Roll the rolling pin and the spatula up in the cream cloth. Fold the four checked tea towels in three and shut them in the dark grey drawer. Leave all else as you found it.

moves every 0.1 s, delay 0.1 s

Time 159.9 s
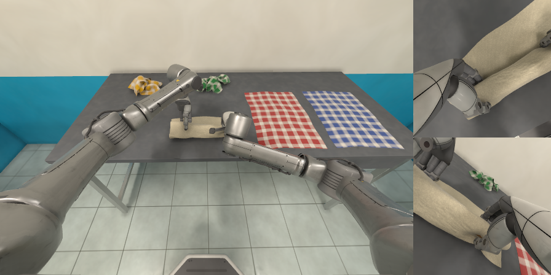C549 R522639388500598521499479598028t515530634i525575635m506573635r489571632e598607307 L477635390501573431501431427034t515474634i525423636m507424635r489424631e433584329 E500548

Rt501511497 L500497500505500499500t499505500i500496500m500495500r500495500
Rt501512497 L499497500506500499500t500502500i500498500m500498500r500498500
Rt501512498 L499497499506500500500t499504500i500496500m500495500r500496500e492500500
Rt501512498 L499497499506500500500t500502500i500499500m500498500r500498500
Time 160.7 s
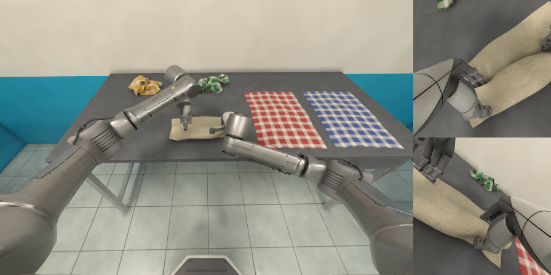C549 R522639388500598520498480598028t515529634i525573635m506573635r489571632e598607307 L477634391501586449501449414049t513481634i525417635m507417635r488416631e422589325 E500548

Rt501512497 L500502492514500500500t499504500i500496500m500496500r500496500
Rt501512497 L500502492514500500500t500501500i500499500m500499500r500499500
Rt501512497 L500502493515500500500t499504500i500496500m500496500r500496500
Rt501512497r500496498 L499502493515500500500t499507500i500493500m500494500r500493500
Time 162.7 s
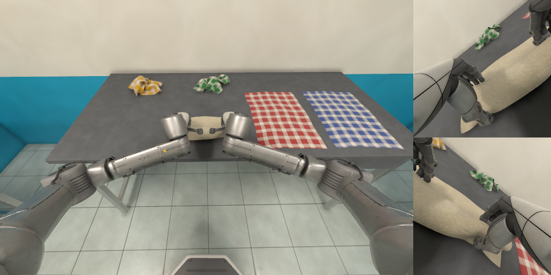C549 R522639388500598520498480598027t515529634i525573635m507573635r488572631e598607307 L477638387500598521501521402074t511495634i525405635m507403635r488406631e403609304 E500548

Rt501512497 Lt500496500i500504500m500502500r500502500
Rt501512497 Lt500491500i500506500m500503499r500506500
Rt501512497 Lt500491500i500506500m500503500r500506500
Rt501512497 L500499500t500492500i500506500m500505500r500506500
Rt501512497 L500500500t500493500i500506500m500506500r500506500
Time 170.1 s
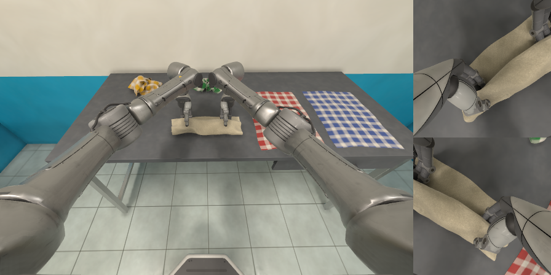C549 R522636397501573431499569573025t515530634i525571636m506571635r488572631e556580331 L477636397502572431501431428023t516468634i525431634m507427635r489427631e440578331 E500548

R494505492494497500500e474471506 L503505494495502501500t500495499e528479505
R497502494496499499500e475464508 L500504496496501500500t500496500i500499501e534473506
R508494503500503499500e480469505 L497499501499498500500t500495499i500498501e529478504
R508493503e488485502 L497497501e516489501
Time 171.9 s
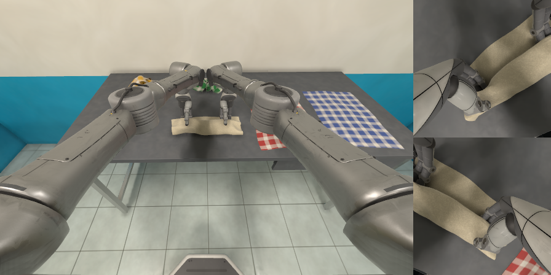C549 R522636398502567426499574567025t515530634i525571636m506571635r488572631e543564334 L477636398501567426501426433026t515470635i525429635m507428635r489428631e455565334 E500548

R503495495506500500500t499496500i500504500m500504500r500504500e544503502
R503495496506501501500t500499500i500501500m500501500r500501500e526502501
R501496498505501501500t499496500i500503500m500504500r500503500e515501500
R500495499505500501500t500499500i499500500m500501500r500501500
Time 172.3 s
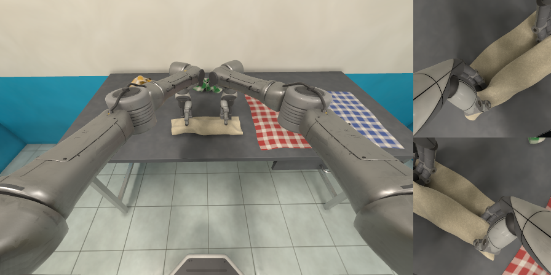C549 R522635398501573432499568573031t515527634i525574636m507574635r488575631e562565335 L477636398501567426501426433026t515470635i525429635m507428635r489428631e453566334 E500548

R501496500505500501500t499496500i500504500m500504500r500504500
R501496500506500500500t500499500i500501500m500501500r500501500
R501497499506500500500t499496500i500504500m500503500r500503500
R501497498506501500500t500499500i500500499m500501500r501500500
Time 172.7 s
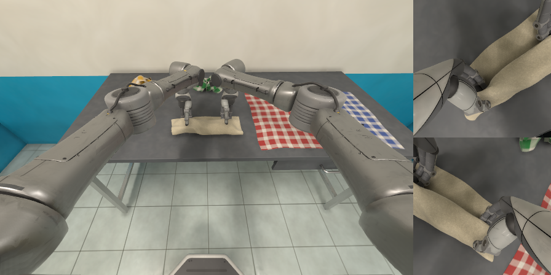C549 R522634399501579439499561579037t514524634i525577636m507577635r488578631e569565335 L477636398501567426501426433026t515470635i525429635m507428635r489428631e453566334 E500548

R500498497509501501500t499496500i500504500m500503500r500504500
R500499495513500500500t500499500i500501500m500501500r500501500
R500499493515500500500t499497500i500504500m500504500r500504500
R500499492515500501500t500499500i500501500m500501500r500501500
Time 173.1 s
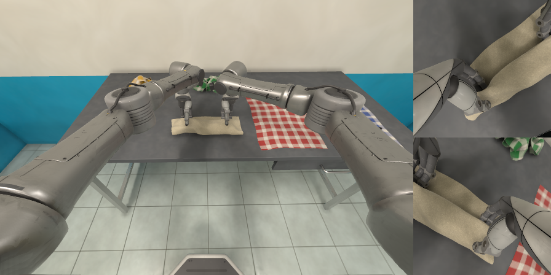C549 R523634398501588452499548588042t514522634i525580636m507580636r489581631e580565333 L477636398501567426501425433026t515470635i525429635m507428635r489428631e453566334 E500548

R500501492514500501500t499496500i500504500m500504500r500504500
R500502492514500500500t500499500i500501500m500501500r500501500
R500502492515500500500t499496500i500503500m500503500r500503500e518506492
R499501492515500500500t499494500i500506500m500506500r500506500
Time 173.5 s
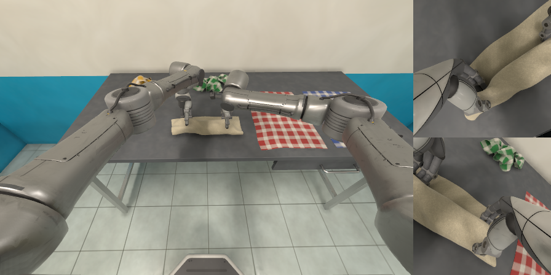C549 R523635396501596473499527596048t513519634i525583636m507583636r489584631e591568329 L477636398501567426501425433026t515470635i525429635m507428635r489428631e453566334 E500548

R500502493515500500500t499491500i500509500m500509500r500509500
R500503494516500501500t498490500i500510500m500510500r500511500
R500504494517500501500t498489500i500511500m500511500r500511500
R500504494517500500500t499491500i500508500m500508500r500508500
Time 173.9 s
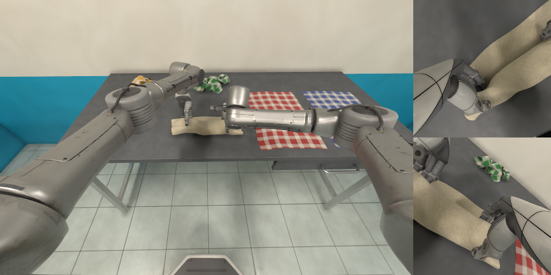C549 R523636395500600496499504600070t512508634i525594636m507594636r489595632e599572325 L477636398501567426501426433025t515470635i525429635m507428635r489428631e453566334 E500548

R500504495517500500500
R499503496515500500500
R499502497509500500500i500501500
hold
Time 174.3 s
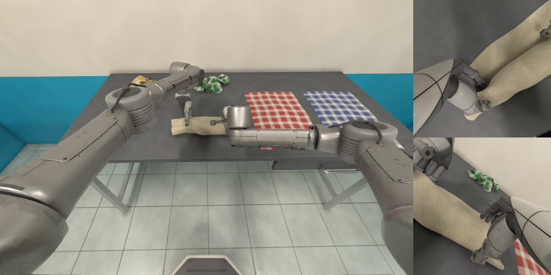C549 R523637394499598519499481598083t510501634i525600636m507600636r489601632e603581320 L477636398501567426501426433025t515470635i525429635m507428635r489428631e453566334 E500548

R500500499501500500500
Rt500499500i500499500m500499500r500499500
Rt500502500i500497500m500498500r500497500
hold
hold
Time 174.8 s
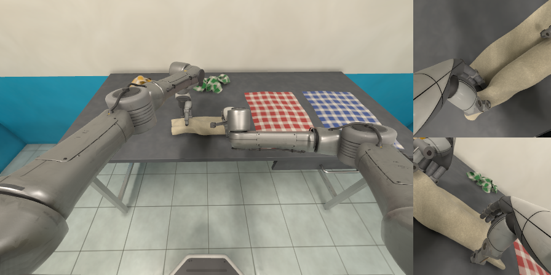C549 R523638394499598521499479598081t511502634i525599636m507599636r489599632e603582319 L477636398501567426501426433025t515470635i525429635m507428635r489428631e453566334 E500548

Rt500502500
Rt499500500i500499500m500499500
Rt500505500i500496500m500498499
Rt500500499i499500500m500499500
Ri499500500m500499500r500498500
Rt500499500i500502500m500501500r500500499
Rt500502500i501499500m500498500r500499500
R499500500t500503500i501500500m500499500r500497500
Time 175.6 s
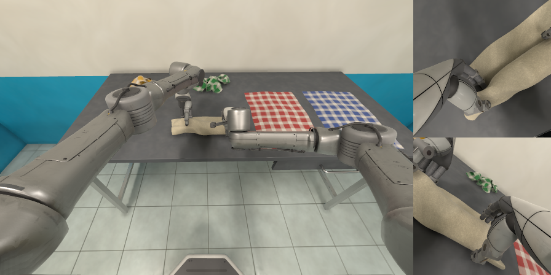C549 R523638394499598521499479598077t511504634i525597636m507597635r489597631e603582319 L477636398501567426501426433025t515470635i525429635m507428635r489428631e453566334 E500548

Rt500507500i500497500m500498500r500495500
Rt500501500i500498500r500499500
Rt500503500m500498500r500498500
Rt500501500
Rt500499500i500501500m499500500
Rt500504500i500498500m500499500r500496500
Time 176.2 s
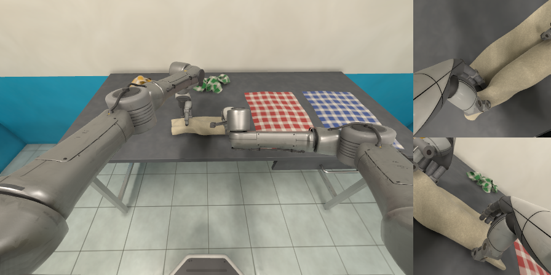C549 R523638395499598521499479598069t512510634i525595636m507594635r489593631e603582319 L477636398501567426501426433025t515470635i525429635m507428635r489428631e453566334 E500548

Rt500509500i499495500m500497500
Rt500512500i499493500m500496500
Rt500511499i500493500m500495500r500497500
R500499500t500509499i500493500m500494500r500495500
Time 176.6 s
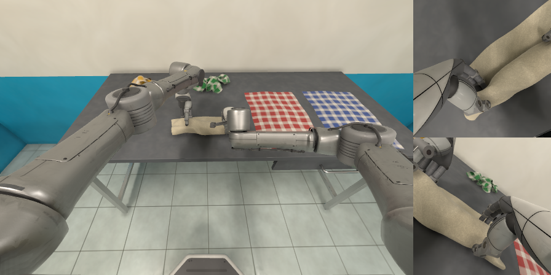C549 R523638394499598521499479598055t513518634i524589636m506591635r489589631e603582319 L477636398501567426501426433025t515470635i525429635m507428635r489428631e453566334 E500548

Rt500507499i500494499m500494499r500493500
Rt500505499i500495499m500494499r500493500
R499499500t500504500i500496500m500495500r500494500
Rt499502500r500496500
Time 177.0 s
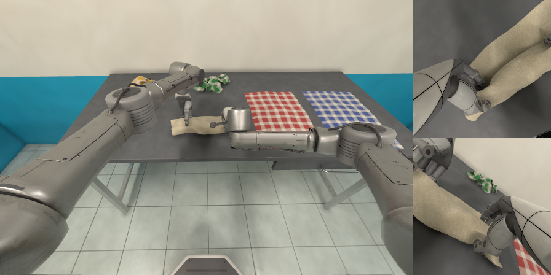C549 R523638395499598521499479598040t515526633i524581635m506583635r489581631e603582319 L477636398501567426501426433025t515470634i525429635m507428635r489428631e453566334 E500548

R499499500t499500500m500498500r500497500
Rt499500500i500498500m500497500r500496500
Rm500498500
R500499500t500502500m500498500
Rt500507499i500496499m500497500r500498500
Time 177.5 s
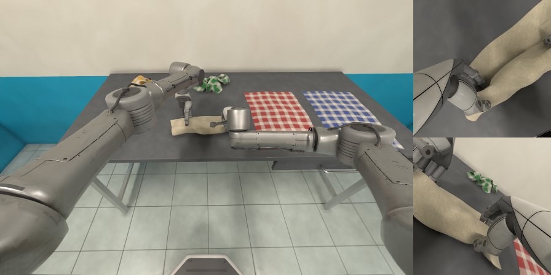C549 R523638395499598521499479598037t515526633i524578635m506579635r489576631e603582319 L477636398501567426501426433025t515470635i525429635m507428635r489428631e453566334 E500548

Rt500509498i500495499m500496499
Rt500509498i500495499r500498500
Rt500506499i500496500m500497500r500498500
R499499500t500505499e497497503
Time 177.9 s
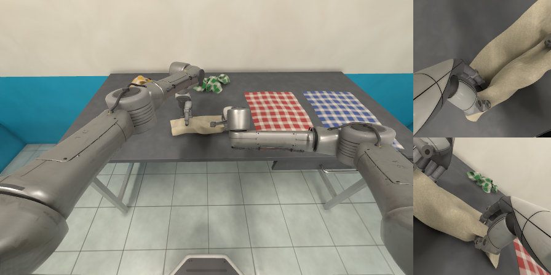C549 R523638395499598521499479598026t516533632i524574635m506575634r489574631e603582319 L477636398501567426501426433025t515470634i525429635m507428635r489428631e453566334 E500548

Rt500506499i500496499m500498500r500498500
Rt500507499i500496499m500497500r500497500
Rt500507499i500496499
Rt500507498i499496499
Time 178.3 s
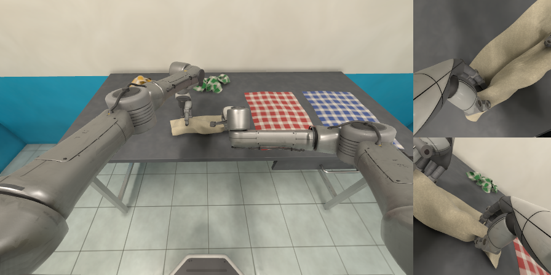C549 R523638396499598521499479598025t516532633i525573635m506574635r489572632e602581320 L477636398501567426501426433025t515470634i525429635m507428635r489428631e453566334 E500548

Rt500508498i499495499m500497499r500497499
Rt500508498
Rt500508498m500497499
Rt500508498
Rt500509498
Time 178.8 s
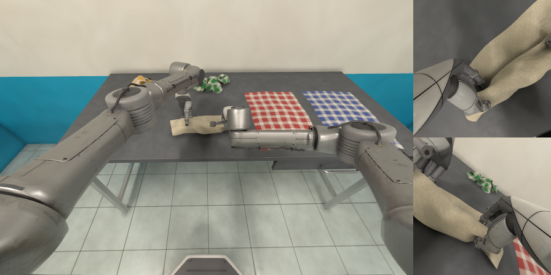C549 R523638396499598521499479598025t516532633i524572634m506573635r489571631e602581320 L477636398501567426501426433025t515470634i525429635m507428635r489428631e453566334 E500548

Rt500509498
Rt500509498 L499499496
Rt500509498 L499498497502500500500t500501499i500499500m500499500r500499500
Rt500509498 L499497496505500500500
R499500499t500509498r500497500 L497496496506500500500t499505500i500495500m500495500r500495500
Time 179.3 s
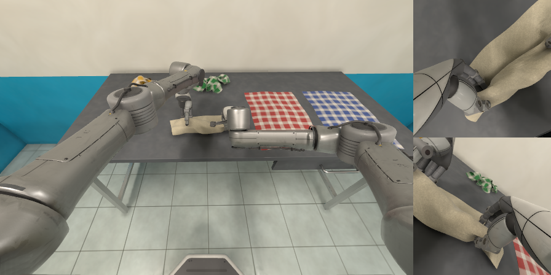C549 R523638396499598521499479598025t516532633i524572634m506573635r489571631e602581320 L477636398501567426501426433026t515470634i525428635m507428635r489428631e451566334 E500548

Rt500509498 L498495497506500499500t499503500i500497500m500498500r500498500
Rt500509498m500497500 L500495498506500499500t499506500i500495500m500496500r500496500
Rt500508498 L500495499506500500500t500502500i500498500m500498500r500498500
Rt500504499i500497500m500498500 L500496499505500500500t499505500i500495500m500495500r500495500
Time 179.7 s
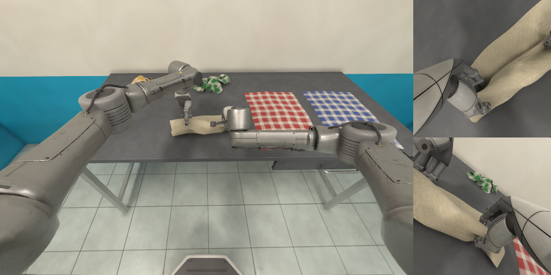C549 R523638396499598521499479598023t516533633i524572634m506573635r489571632e603581320 L477635398501574433501433426034t514474634i525424635m507424635r489424631e436567334 E500548

Rt500505499 L500496499505500500500t500502500i500498500m500498500r500498500
Rt500507498i500496499 L499497499505500500500t499505500i500496500m500496500r500495500
Rt500508498i500495499m500497499r500497500 L499497499506500500500t500502500i500499500m500498500r500498500
Rt500509498 L500498497510500500500t499504500i500496500m500495500r500495500
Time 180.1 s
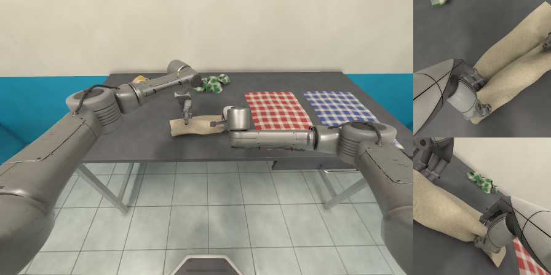C549 R523637396499598521499479598023t516533633i524572635m506572635r489570632e603581320 L477634399500579439501439421043t514479634i525420635m507420635r489419631e429566334 E500548

Rt500507498 L499499495513500500500t500501500i500498500m500498500r500499500
Rt500505499i500497499m500498499 L499499493515500499500t499504500i500495500m500496500r500496500
Rt500505499i500497500 L500499493515500499500t500502500i500498500m500499500r500499500
Rt500506499r500498499 L500501492514500500500t499505500i500496500m500496500r500496500
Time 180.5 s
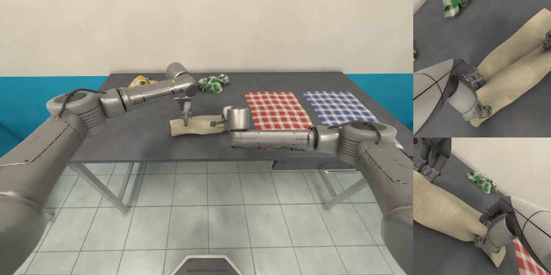C549 R523637396499598521499479598023t516533633i525572635m506572635r489569632e603581320 L477634398500589454501454411050t513482634i525416635m507416635r488416631e417568331 E500548

Rt500507498i499496499 L500502492514500500500t500502500i500499500m500499500r500499500
Rt500509498i499495499m500497500r500498499 L500502492515500500500t499504500i500496500m500496500r500496500e481507491
Rt501509498 L500502493515500500500t499506500i500494500m500494500r500493500
Rt500506499i500496499m500498500 L500502493515500500500t499509500i500491500m500491500r500490500
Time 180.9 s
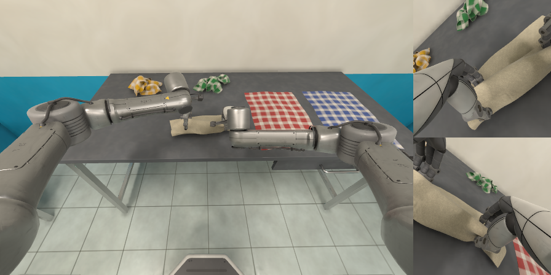C549 R523637396499598521499479598022t516533634i524572635m506571635r489569632e603581320 L477635396500597476501476403057t513486634i525413635m507413635r488412631e407571327 E500548

Rt500505499r500498500 L500503494516500499500t498510500i500490500m500489500r500489500
Rt500506499 L499504495517500500500t499508500i500492500
Rt500507498r500498500 L500505494517500500500
Rt500506498 L500504495517500500500
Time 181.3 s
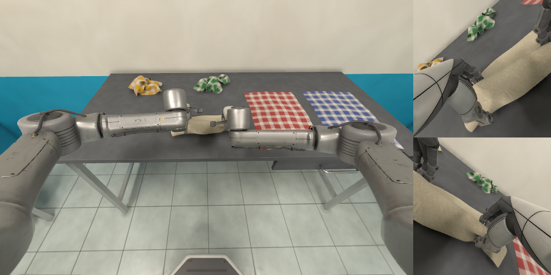C549 R523637396499598521499479598022t516533634i525571635m506571635r489569632e603581320 L477636395500600500501500400080t511497634i525401635m507400635r488400632e401577322 E500548

Rt500506499 L500503496515500500500e494516490
Rt500505499 L500502497510500500500e498509495
Rt500507498
Rt500507498
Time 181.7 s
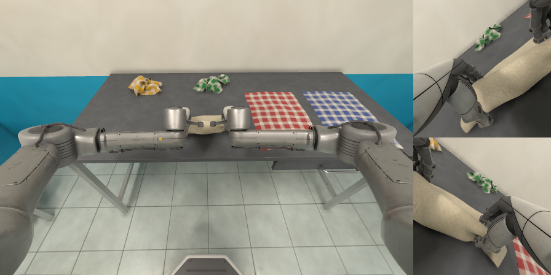C549 R523637396499598521499479598022t516533634i525571635m506571635r489568632e603581320 L477637394500598521501521402084t510499634i525399635m507399635r488399631e398583318 E500548

Rt500506499 L499500500t500499500i500503500m499502500r500501500
Rt500505499 Li500502500m499501500r500503500
Rt500505499 Lt500494500i500504500m500502500
Rt500506499 Lt500499500i500501500r500501500
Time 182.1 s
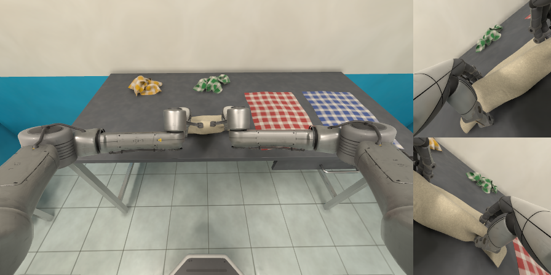C549 R523637396499598521499479598022t516533634i525571635m506571635r489568632e603581320 L477637394500598521501521402081t511498634i525401635m506401635r488401631e398583318 E500548

Rt500507498 Lt500497500i500502500m500503500r500502500
Rt500507498 Li500503500m500501500r500503500
Rt500505499 L500500500t500494500i500505500m500501500
Rt500505499 Lt500498500i500501500m500503500
Rt500505499 Lt500498500i500502500m500502500r500503500
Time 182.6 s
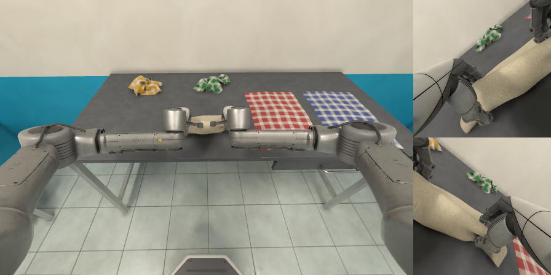C549 R523637396499598521499479598022t516533633i525571635m506571635r489568632e603581320 L477638394500598521501521402073t511494634i525406635m506403635r488404631e398583318 E500548

Rt500507499 Li500502500r500501500
Rt500508498i499496499m500498499 Lt500498500m500504500r500503500
Rt500505499i500497499 Lt500497500i500503500m500502500r500505500
Rt500505499 Lt500492500i500505500m500503500r500507500
Rt500505499 Lt500491500i500506500m500502500
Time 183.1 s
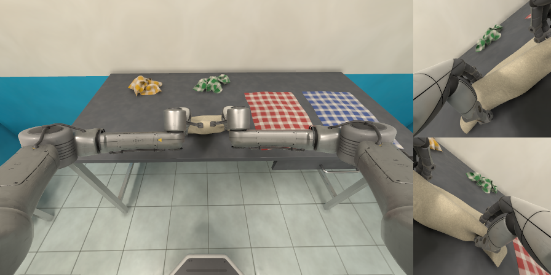C549 R523637396499598521499479598021t516533633i525571635m506571635r489568632e603581320 L477638394500598521501521402067t512490634i525409635m506407635r489408631e398583318 E500548

Rt500506499 L500499500t500492499i500506500m500504500r500504500
Rt500506499 Lt500493499i500506500m500505500r500505500
Rt500507499i499496500 L500500500t500494499i500505500m500505500r500506500
Rt500505499i499497500 L500500500t500495500i500505500m500505500r500506500
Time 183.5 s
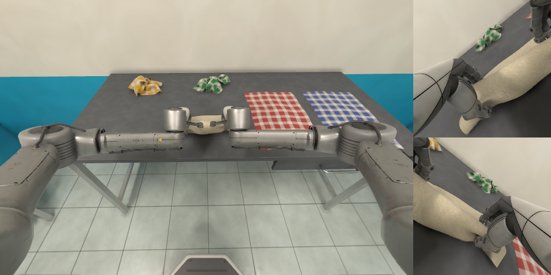C549 R523637396499598521499479598021t516533634i525571635m506571635r489568632e603581320 L477638395500598521501521402051t514481634i525416635m506411635r489415631e398583318 E500548

Rt500505499 Lt500495500i500505500m500505500r500505500
Rt500506499m500498500r500498499 L500499501t500495500i500505500m500505500r500504500
Rt500504499i500498499m500499500 Lt500495499i500505499m500505499r500504500
Rt500503499 Lt500495499i500504499m500504499r500504500
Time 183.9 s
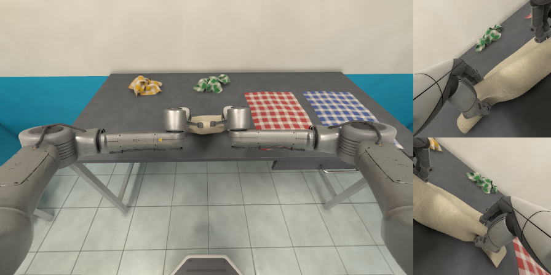C549 R523637396499598521499479598021t516533634i524571635m506571635r489568632e603581320 L477638395500598521501521402039t514475633i525422635m506418635r489422631e398584318 E500548

Rt500502500i500499500r500498500 Lt500496500i500503500m500503500r500504500
Rt500502500 L500500500t500497500i500503500m500502500
Rt500504499i500498500 Lt500497500i500503500m500503500r500503500
Rt500504499 Lt500496500i499504500m500503500r500503500
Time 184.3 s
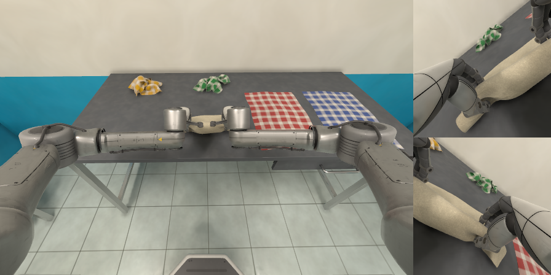C549 R523637396499598521499479598023t515532634i525571635m506571635r489567632e603581320 L477638395500598521501521402030t515470633i525426635m506422635r489426632e398583318 E500548

Rt500503499 L501499500t500496499m500503500r500503500
Rt500502500i500499500 Lt500495499i500504499m500503500r500503500
Lt500495499i500505499r500503500
Rt500501500 L500500499t500495499m500502500
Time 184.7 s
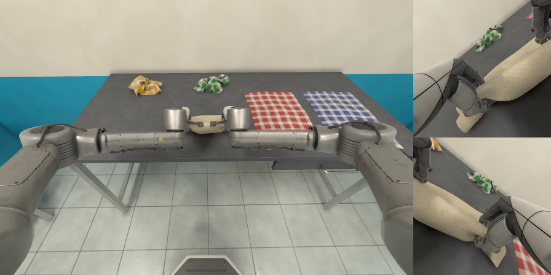C549 R523637396500598521499479598023t515532634i525571635m506571635r489567632e603581320 L477638395500598521501521402027t515470633i524428635m506425635r489429632e399583318 E500548

Lt500494499
Lt500494499m500502500r500503499
Lt500494499
Lt500493499
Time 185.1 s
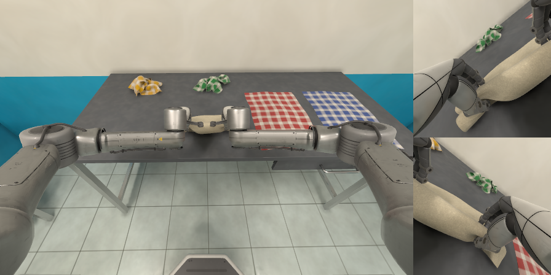C549 R523637396500598521499479598024t515531634i525571635m506571635r489567632e603581320 L477638395500598521501521402026t515470634i525429635m506427635r489430632e399583318 E500548

Lt500493499i500505500r500503500
Lt500493498i500505499
Lt500492499m500502500r500504499
Lt500494499r500504499
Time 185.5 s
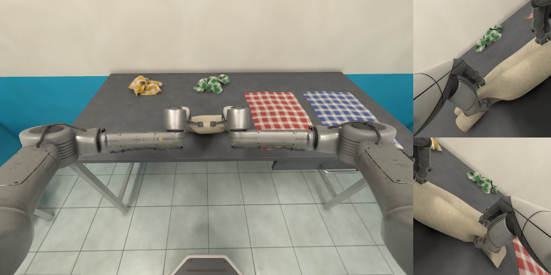C549 R523637396500598521499479598024t515531634i525571635m506571635r489567632e603581320 L477637395500598521501521402025t515470634i525429636m506428635r488430632e399583318 E500548

hold
Lt500493498
Lt501493498
Lt500493498
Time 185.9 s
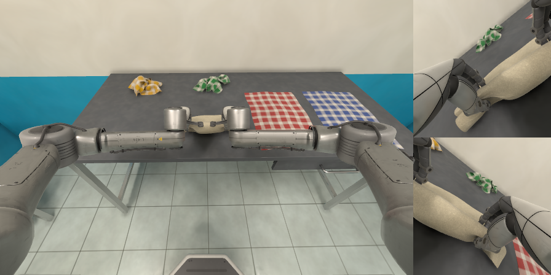C549 R523637396500598521499479598024t515530634i525571635m506571635r489567632e603581320 L477637395500598521501521402024t515470634i525430635m506429635r488431632e399583319 E500548

R500501498 L500501498t500493499 B501500500
R500501497 L500501497t500493499 B502500500
R500501496 L500501496t500493499 B504500500
R500501494 L500501494t501493498 B505500500
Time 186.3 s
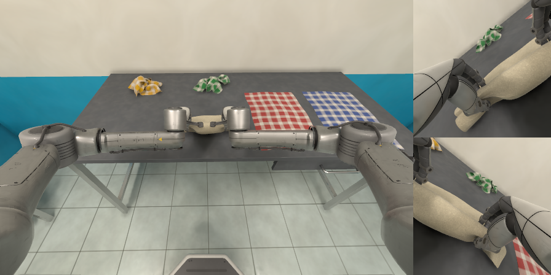C549 R523637395500598521499479598024t515530635i525571635m506571635r489567632e603581320 L477637395500598521501521402024t515470634i525430635m506429635r488431632e398583318 E500548

R500501493 L500501493t501493498 B506500500
R500501491 L500501491t500494499 B508500500
R500501489 L500501490t500493499m500501500 B509500500
R500502489 L500502489t500493499 B510500500
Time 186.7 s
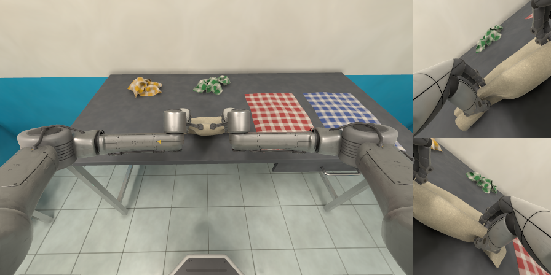C549 R523637393500598521499479598024t515530635i525571635m506570635r489567632e604582319 L477637392500598521501521402024t515470634i525430635m506429635r488432632e397584317 E500548

R500501488 L500501487t501493498 B512500500
R500501486 L500501486t500494499r500504499 B513500500
R500501486 L500502486t500495499i500503500 B514500500
R501501485e503500498 L500501485t500496499e497501498 B514500500
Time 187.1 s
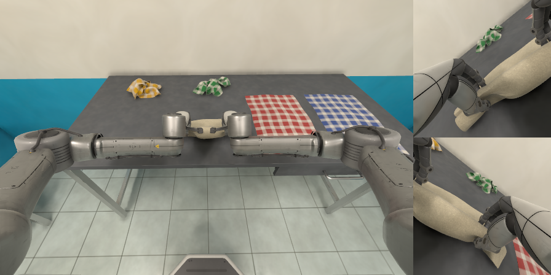C549 R523637387499598521499478598025t515530635i525571636m506570635r489567632e605583317 L477637387500598521501521402024t515470634i525431635m506429635r488432632e396585315 E500548

R501501484 L500502484e497501498 B515500500
R500501483 L500502483 B516500500
R500501483 L500502483t500497500 B516500500
R500501483 L500502483i499502500 B516500500
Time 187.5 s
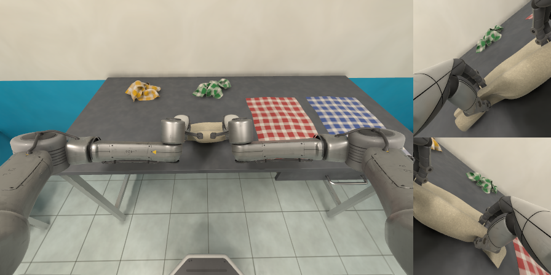C549 R523637381499598522499478598025t515530635i525571636m506570635r489567632e607583316 L477637380500598522501522402024t515470634i525431635m506429635r488432632e394586314 E500548

R500501483 L500501482t500497500 B517500500
R500501483 L500502482 B517500500
R500501483 L500502483r500503500 B517500500
R501501482e503501497 L500501482e498501497 B517500500
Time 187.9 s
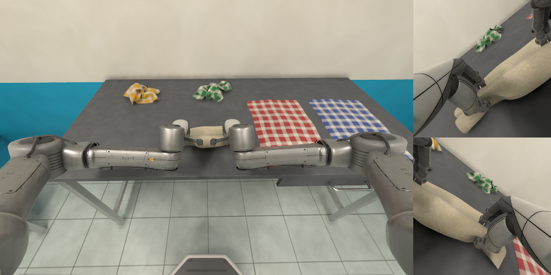C549 R523637374499598521499479598025t515529635i525571636m506570635r489567632e609585314 L477637373500598521501521402025t515471635i525431636m506430635r488433632e392588312 E500548

R501501483 L500502483r500501500 B516500500
R500501484 L500502484r500502499 B516500500
R500501484 L500501484 B515500500
R500501485 L500501485 B514500500
